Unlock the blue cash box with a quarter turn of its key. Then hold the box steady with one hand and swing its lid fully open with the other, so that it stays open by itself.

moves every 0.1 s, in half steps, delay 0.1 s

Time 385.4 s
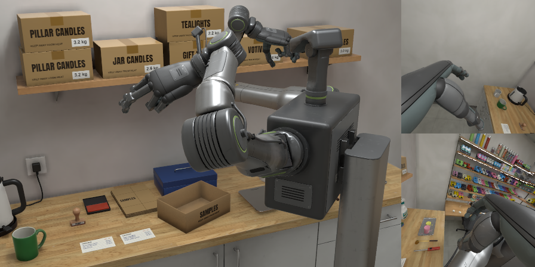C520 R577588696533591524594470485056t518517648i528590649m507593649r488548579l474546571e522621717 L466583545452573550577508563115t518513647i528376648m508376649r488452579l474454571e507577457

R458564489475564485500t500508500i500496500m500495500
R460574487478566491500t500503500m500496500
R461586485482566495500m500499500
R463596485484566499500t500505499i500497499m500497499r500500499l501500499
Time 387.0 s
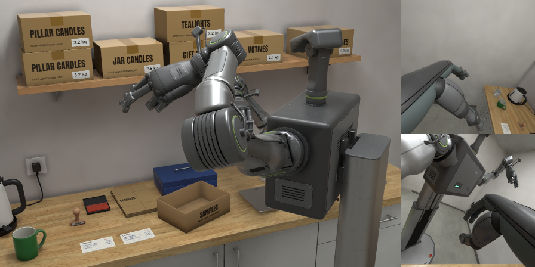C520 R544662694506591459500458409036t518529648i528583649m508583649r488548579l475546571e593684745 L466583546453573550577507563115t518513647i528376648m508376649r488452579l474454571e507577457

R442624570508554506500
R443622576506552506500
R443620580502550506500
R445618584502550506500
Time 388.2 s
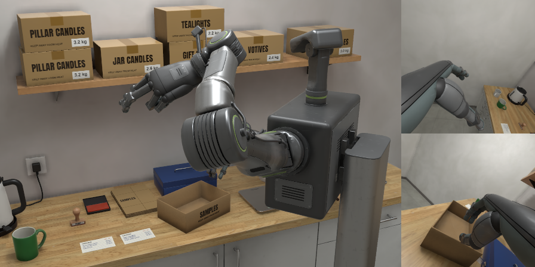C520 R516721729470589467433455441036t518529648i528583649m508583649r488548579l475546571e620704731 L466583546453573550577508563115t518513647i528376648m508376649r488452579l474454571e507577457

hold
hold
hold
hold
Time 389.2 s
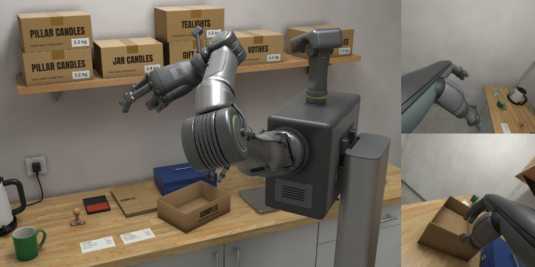C520 R515724730467589469430455445036t518529648i528583649m508583649r488548579l475546571e622705729 L466583546453573550577508563115t518513647i528376648m508376649r488452579l474454571e507577457

R502498500
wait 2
R502518500
R500536500
R500552500
R500556500
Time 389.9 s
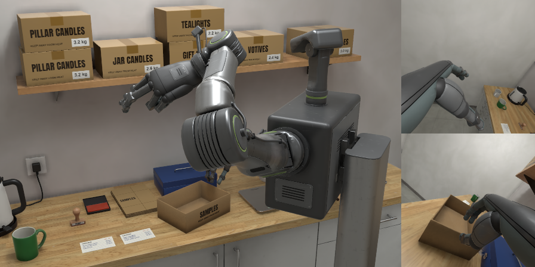C520 R515728730467589469430454445036t518529648i528583649m508583649r488548579l475546571e622706728 L466583546452573550577508563115t518513647i528376648m508376649r488452579l474454571e507577457

R502554500
R502548500
R504540500
R502532498
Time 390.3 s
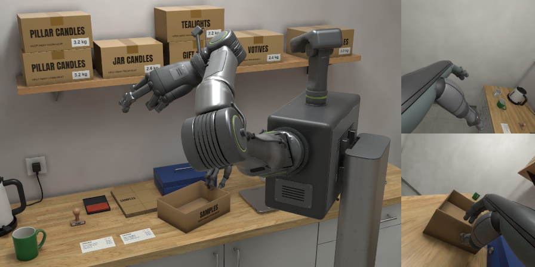C520 R515737731467589469430454445036t518529648i528583649m508583649r488548579l475546571e620709725 L466583546453573550577508563115t518513647i528376648m508376649r488452579l474454571e507577457

R502520498
R502508500
hold
hold
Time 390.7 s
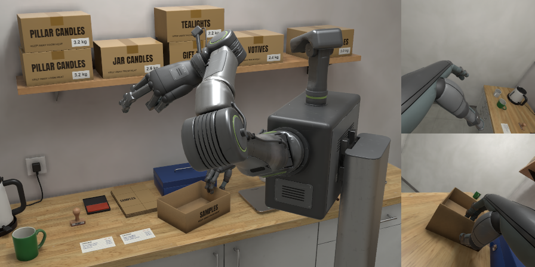C520 R515740730467589469430455445036t518529648i528583649m508583649r488548579l475546571e620710723 L466583546452573550577508563115t518513647i528376648m508376649r488452579l474454571e507577457

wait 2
Rt500504500i500497500m500496500
Rt500506500i500495500m500495500
Ri500495500m500495500
Rt500505500i500495500m500495500
Rt500505500i500495500m500495500
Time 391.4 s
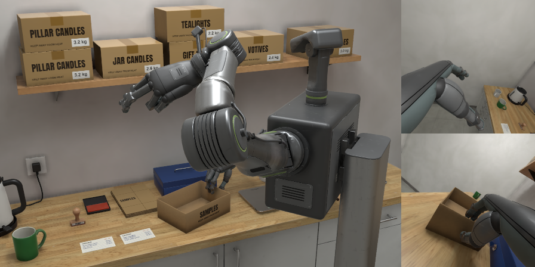C520 R515740730467589469430455445026t518534648i528578649m508578649r488548579l475546571e620710723 L466583546452573550577508563115t518513647i528376648m508376649r488452579l474454571e507577457

Rt500505500i500495500m500495500
Rt500505500i500495500m500495500
Rt500505500i500495500m500495500
Rt500505500i500495500m500495500
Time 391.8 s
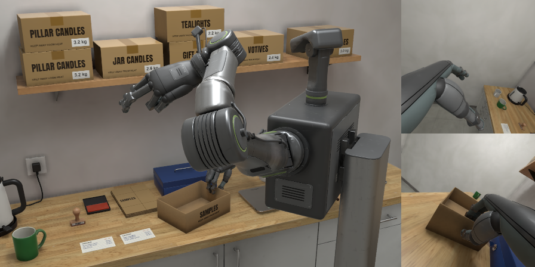C520 R515740730467589469430455445014t518540648i528572649m508572649r488548579l475546571e620710723 L466583546453573550577508563115t518513647i528376648m508376649r488452579l474454571e507577457

Rt499505500i500494500m500494500
Rt499505500i500494500m500494500
Rt500500499i500494500m499499500
Rt501506498i499498499m499497498
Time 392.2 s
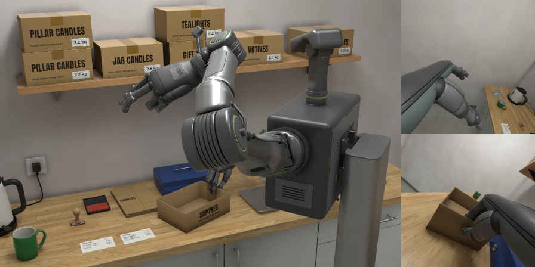C520 R515740730467589469430455445004t518544649i528566650m508566650r488548579l475546571e620710723 L466583546453573550577508563115t518513647i528376648m508376649r488452579l474454571e507577457

Rt501514495i498494497m499494497r500500497l500501498
Rt502522493i498492496m500492496l500500497
Rt502522492i498492497m499491496r500500496l501500497
R502496498i498492497m499490495r500500496l501501497
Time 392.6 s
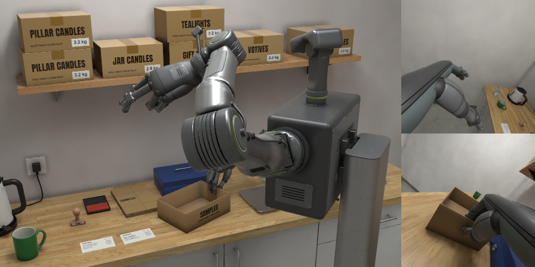C520 R515740731467589469430455445001t518546648i528564649m508565649r488548577l475547569e620710723 L466583546453573550577508563115t518513647i528376648m508376649r488452579l474454571e507577457

R502492500498500502500l501501497
R502484500496500504500r500500497l500500497
R502474500r500501497l500500497
R502464500496500504500
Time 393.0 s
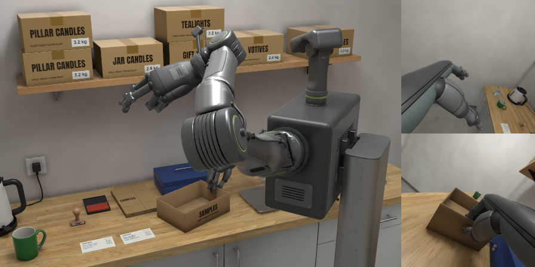C520 R515739731467589469430454445001t517546648i527564649m507565649r489548572l475548565e620710723 L466583546453573550577508563115t518513647i528376648m508376649r488452579l474454571e507577457

R504454500496500504500r500501497l500501497
R504458500
R502470498498500504500r499501497
R502486500l500501499
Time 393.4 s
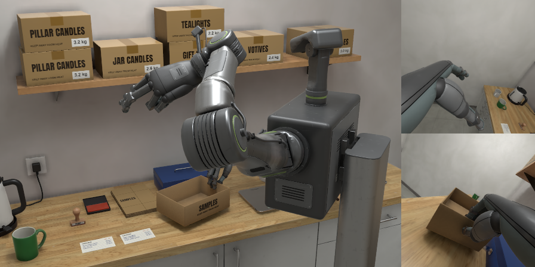C520 R515733731465588467431452446000t517546648i527564649m507565649r489549569l474548562e621708725 L466583546452573550577508563115t518513647i528376648m508376649r488452579l474454571e507577457

hold
Rr500502499
hold
hold
hold
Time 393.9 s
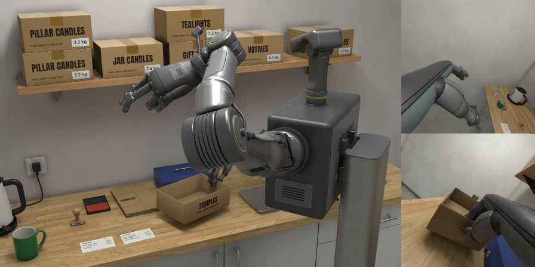C520 R515732731464587467431452446000t517546648i527564649m507565649r488551567l474549561e622708726 L466583546453573550577508563115t518513647i528376648m508376649r488452579l474454571e507577457

R496480496498502502500
R486462493498506500500
R463442485500512500500
R443432480500518500500
R423428479500526502500
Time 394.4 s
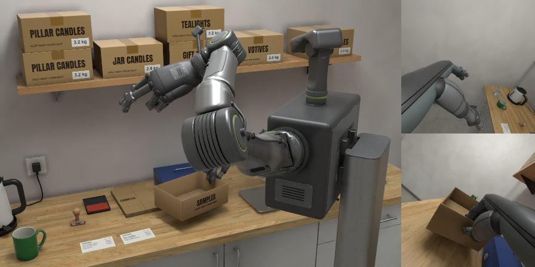C520 R512727730464588468429452448001t517546648i527564649m507565649r488551567l474549561e621707727 L466583546452573550577508563115t518513647i528376648m508376649r488452579l474454571e507577457

R407430483500530502500
R398440490500534502500
R390448494500534502500
R386458500500534500500
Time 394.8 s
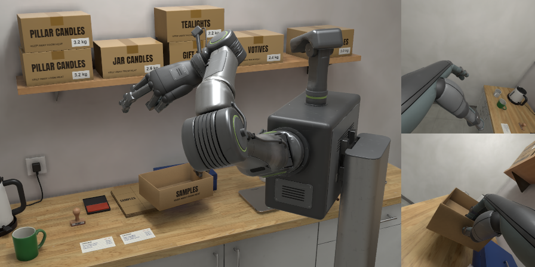C520 R497716727460588474422453460000t517546648i527564649m507565649r488551567l474549561e611708725 L466583545452573549577508563115t518513647i528376648m508376649r488452579l474454571e507577457

R384464504500532502500
R382474506500532502500
R380484508500532502500
R380494510502532500500
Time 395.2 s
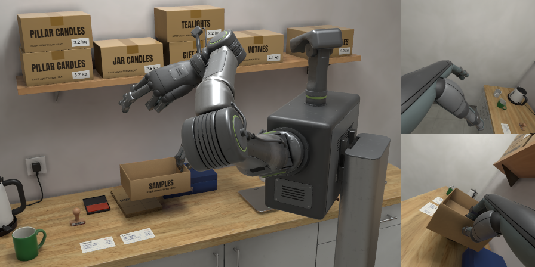C520 R478710728456588482415453475000t517546648i527564649m507565649r488551567l474549561e594709720 L466583545452573549577508563115t518513647i528376648m508376649r488452579l474454571e507577457

R382506510502532500500
R386520514502534500500
R395536518502534502500
R413556523502534502500
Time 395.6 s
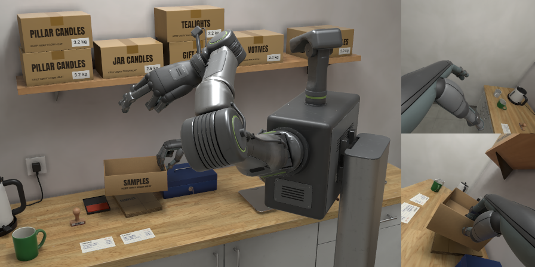C520 R457711730455589490412454491000t517546648i527564649m507565649r488551567l474549561e576708713 L466583545452573549577508563115t518513647i528376648m508376649r488452579l474454571e507577457

R433574526502534502500
R459582529502530500500
R481582529502526500500
R495574522502518500500
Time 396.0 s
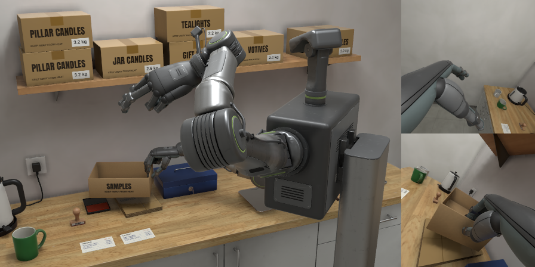C520 R443722734454589499411454508000t517546648i527564649m507565649r488551567l474549561e567708705 L466583545453573550577507563115t518513647i528376648m508376649r488452579l474454571e507577457

R503562516502512502500
R506548510
R506534506
R504518504
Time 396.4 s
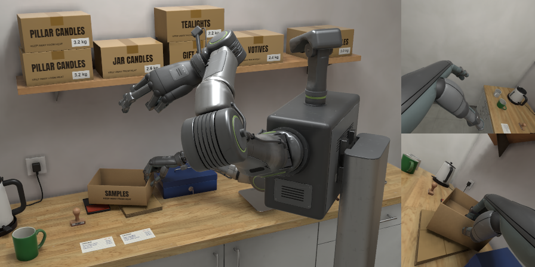C520 R442733738455589503412455515000t517546648i527564649m507565649r488551567l474549561e567710702 L466583545452573550577508563115t518513647i528376648m508376649r488452579l474454571e507577457

R504508502
hold
hold
hold
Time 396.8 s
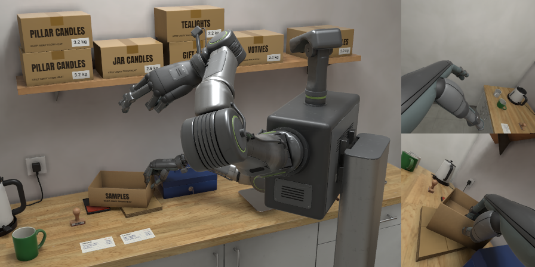C520 R442735738454589504412454515000t518546648i527564649m507565649r488551567l474549561e567710701 L466583545453573550577507563115t518513647i528376648m508376649r488452579l474454571e507577457

hold
R504500502
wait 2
R504498502500500500500t501510497i499495499m500495498
Rt500499500i500499500m500499500
R504494502i500500499m500501500
R504490500i500500499
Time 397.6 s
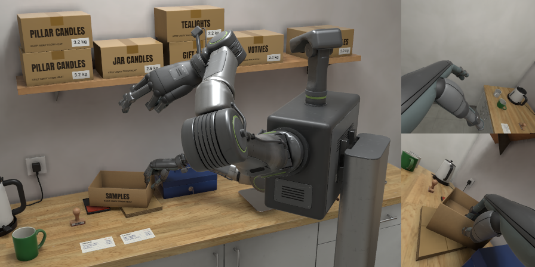C520 R443735738455589504412455515003t518544648i528565650m507565650r488551567l474549561e567710702 L466583545453573550577507563115t518513647i528376648m508376649r488452579l474454571e507577457

R504478500t500500499i500501500m500501500
R502462500i500501500m500501499
R502442500t500495500i500505500m500505499r500500501
R502430500t500491500i500510499m500508499r500500504l501497503
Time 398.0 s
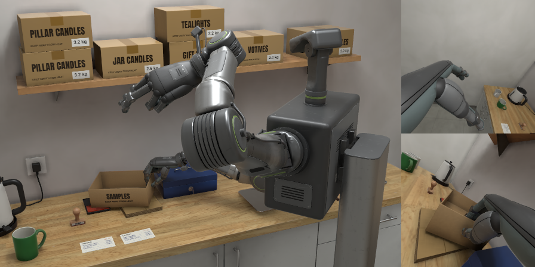C520 R443732738455589504412455515006t517543648i528567649m507568649r488551567l474549561e567710702 L466583545453573550577508563115t518513647i528376648m508376649r488452579l474454571e507577457

R504430500t501489500i500512500m500510500r500499505l501498506
R504442500t501492500m500508500r500498504l500499505
R504462500t500496500r500496505l500500503
Rr500497505l500500502
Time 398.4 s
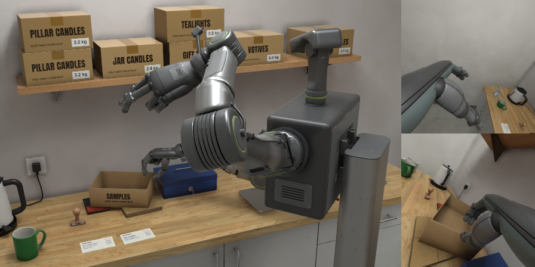C520 R443721738454589504412454515029t518532648i528579649m507579649r488549572l474547566e566708704 L466583545453573550577507563115t518513647i528376648m508376649r488452579l474454571e507577457

Rl501500502
Rr500500502l501500502
Rr500501502l500500502
Rl500500502
Rt500499501i500502501m500499500
Rt500490502i499513503m499491495
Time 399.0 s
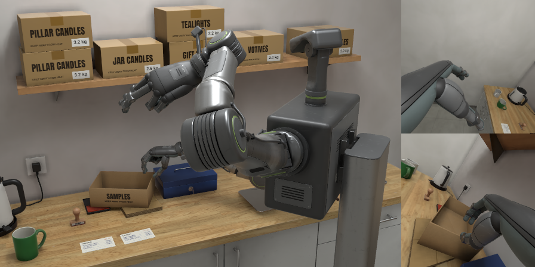C520 R443720738454589504412454515030t518531648i528580649m507579649r488548578l474547570e566708705 L466583545453573550577507563115t518513647i528376648m508376649r488452579l474454571e507577457

Rt500475502i497529502m499478474
Rt501467500i495536499m499476456
Rt501469498i495527497m498487454l501500501
Rt500480497i495516496m501495470
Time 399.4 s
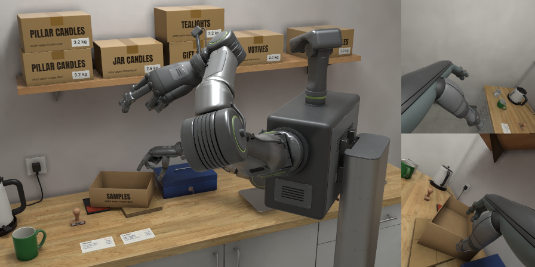C520 R443720738454589504412454515064t518502650i525614651m505554611r488548578l474547570e566708705 L466583545453573550577507563115t518513647i528376648m508376649r488452579l474454571e507577457

Ri495506498m502497489
Ri496503499m501499494
hold
R504492500506496498500t500506501i499497501m500501498
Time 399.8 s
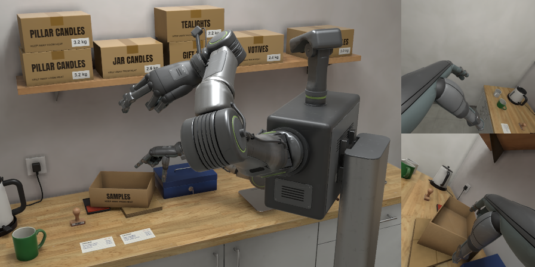C520 R443720738454589504412454515082t518488647i519624648m507552589r488548578l475547571e566708705 L466583545453573550577507563115t518513647i528376648m508376649r488452579l474454571e507577457

R506480500518486495500t500509501i499494501
R510470500532474493500t500511500i500491501
R516468499542462491500t500510500i500490501
R524474499546456488500t500510500i500490500
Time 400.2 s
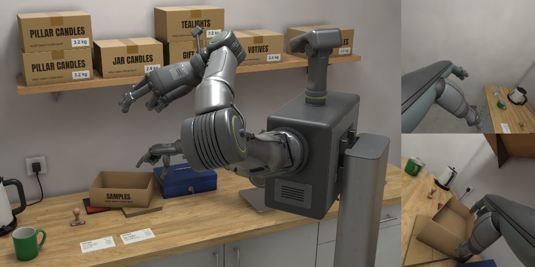C520 R443717738456589510410456502067t518499648i518615649m507552589r488548578l475547571e565707706 L466583545453573550577507563115t518513647i528376648m508376649r488452579l474454571e507577457

R530482499548454488500t500510500i500490500
R536488499550452488500t500511500i500490500
R540494501550452488500t500511500i500490500
R544498502550450488500t500510500i500489500
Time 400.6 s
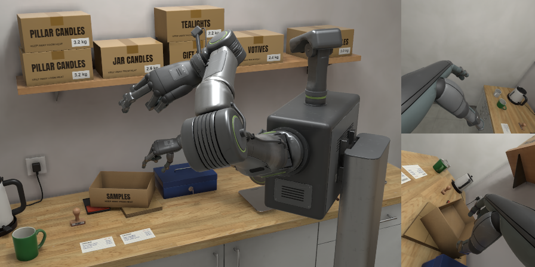C520 R448714739457587524412466466047t518512648i518602649m507552589r488548578l475547571e566705709 L466583545453573550577507563115t518513647i528376648m508376649r488452579l474454571e507577457

R546504504548450488500t500510500i500489500
R548506504546450488500t500509500i500490500
R550510506546450488500t500509500i500490500
R550510506546450488500t500509500i500489500
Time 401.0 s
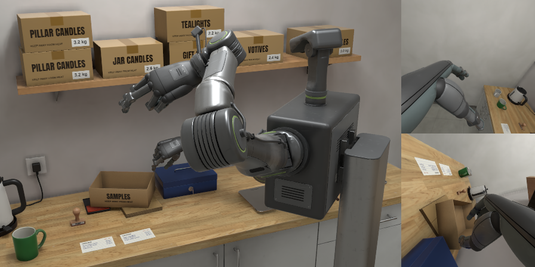C520 R455714740454581536425486436028t518524648i518588649m507552589r488548578l475547571e569705712 L466583545453573550577507563115t518513647i528376648m508376649r488452579l474454571e507577457

R550512506546448488500t500503499i500494499m500500499
R552512508546448490500t501514497i502484496m500500497r500500498l500500498
R552514510546446490500t500501500i500498500m500499500r500500501l500499500
R554516510544446490500t500499500i499501500m500500501r500500501
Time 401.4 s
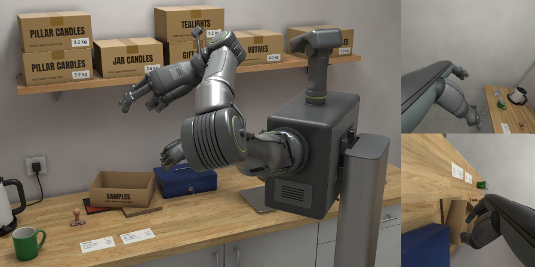C520 R463716741446573542447510416009t518536647i519574647m507552587r488548577l475547570e573705715 L466583545453573550577507563115t518513647i528376648m508376649r488452579l474454571e507577457

R554516512544446490500t501508498i501492498m500500499r500500499l500500499
R554514512544446490500t500499501i499502501m500500501r499500500l500501500
R552516512542446491500t500502500i500500501m500500501
R552516512542446491500t499494502i498507502r500500501l500500501
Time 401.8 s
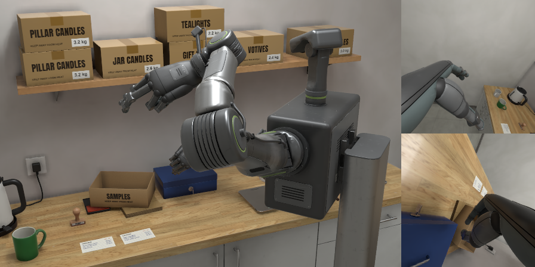C520 R471719743436565542477536409008t518537647i519574648m507551588r488548578l474547570e578706717 L466583545453573550577507563115t518513647i528376648m508376649r488452579l474454571e507577457

R553518514542446491500
R553518514542446491500
R551518514540444491500t500499500i500501500
R551520514540444491500
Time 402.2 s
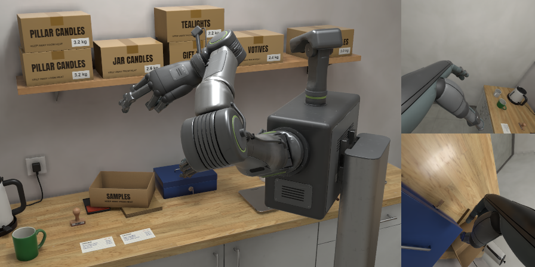C520 R479722745427559535507558419014t518533648i518578650m508552588r488548579l474547571e582707719 L466583545453573550577507563115t518513647i528376648m508376649r488452579l474454571e507577457

R551522516540444491500
R547522516540442491500
R545524514538442491500
R541526515538442491500
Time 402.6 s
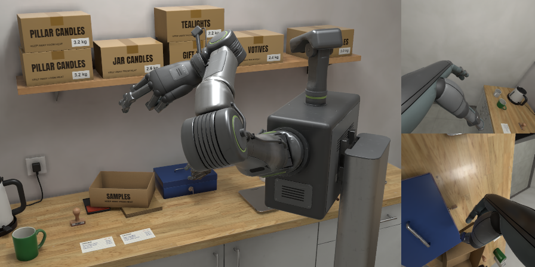C520 R487725747420555523534573441014t518533648i518578649m508552588r488548579l474547571e587708720 L466583545453573550577508563115t518513647i528376648m508376649r488452579l474454571e507577457

R539530515538442491500
R533532515536444491500
R526534513534446491500
R520532509530452491500
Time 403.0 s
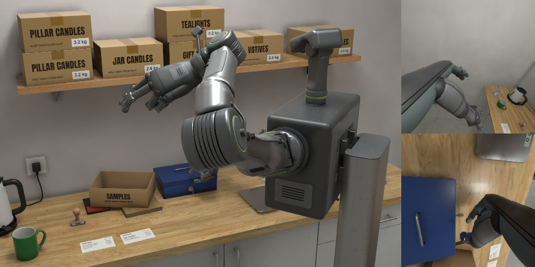C520 R492731749418556507553580473014t518533648i518578649m508552588r488548579l474547571e591709720 L466583545453573550577508563115t518513647i528376648m508376649r488452579l474454571e507577457

R514528507526458493500
R508522504518470495500
R504512502510482498500
hold
